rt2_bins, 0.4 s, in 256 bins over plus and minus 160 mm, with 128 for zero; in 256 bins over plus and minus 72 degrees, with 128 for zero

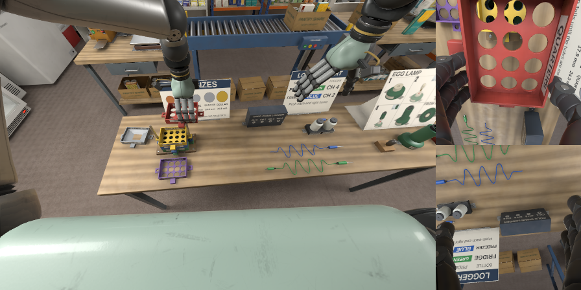R 483 -337 1144, 0 0 -100, 0 100 0, 126, tips 0 -75 145, 23 74 147, 0 74 147, -23 74 147. L 556 103 1008, -5 0 -100, 100 0 -5, 90, tips 0 55 145, 23 -52 147, 0 -52 147, -23 -52 147. Base. Camera 124 0 1441, 52 -2 -86, -4 -100 0

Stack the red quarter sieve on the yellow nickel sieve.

0 128 128 128 128 128 128 0 128 128 128 128 128 128 128 128 128 128 128 128 128 128 128 128 128 128 104 128 128 128 128 128 128 128 128 128 128 128 128 120 157 132
